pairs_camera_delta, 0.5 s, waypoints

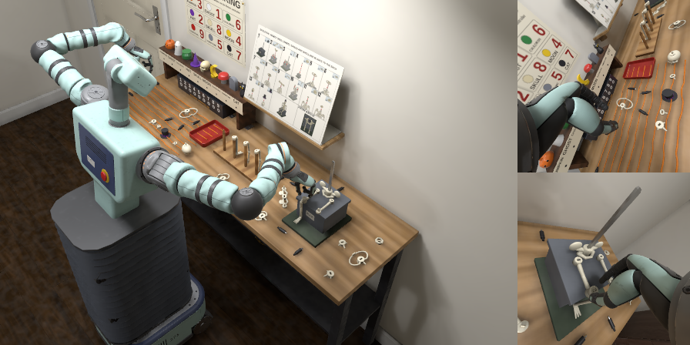R 162 75 1777, 0 68 73, 95 23 -21, 13, tips 13 21 105, 13 57 105, 6 36 60. L -482 -432 2155, -1 74 68, -99 8 -10, 14, tips 13 -21 105, 13 -58 106, 6 -37 62. Base. Camera 1409, 1 -73 -68

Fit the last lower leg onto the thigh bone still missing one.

R: position x=-10 y=-48 z=-26 rotation rx=+0.3 ry=-14.2 rz=-13.4 grip=+3 thumb thumb_x=+0 thumb_y=-1 thumb_z=+0 index index_x=+0 index_y=+2 index_z=+0 middle middle_x=+0 middle_y=+0 middle_z=+1 | L: position x=-1 y=+0 z=+0 rotation rx=-0.1 ry=-0.1 rz=-0.1 grip=-1 thumb thumb_x=+0 thumb_y=+0 thumb_z=+0 index index_x=+0 index_y=+0 index_z=+0 middle middle_x=+0 middle_y=+0 middle_z=+0
